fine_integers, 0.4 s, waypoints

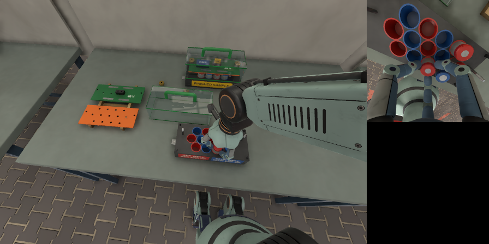R 242 120 936, 0 -1 -100, 1 -100 1, 32, tips 0 -24 147, 21 13 147, -20 12 147. Base. Camera 45 218 1417, 50 6 -86, 12 -99 0
24223,11982,93590,31348,123,-39,3211,0,-2444,14658,2074,1297,14674,-2008,1175,14675,0,0,0

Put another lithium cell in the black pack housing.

25689,9989,97851,31348,123,-42,4584,0,-3128,14672,2611,1533,14685,-2748,1608,14689,1,4,0
